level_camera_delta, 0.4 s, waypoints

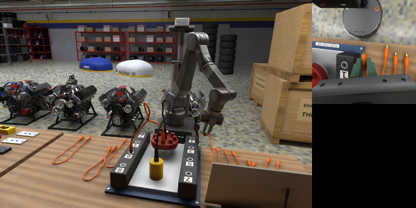R 271 463 1014, -16 96 22, 99 17 -3, 14. Base. Camera 577, 0 29 96, 100 -1 0

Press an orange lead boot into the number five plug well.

R479474484456518508486
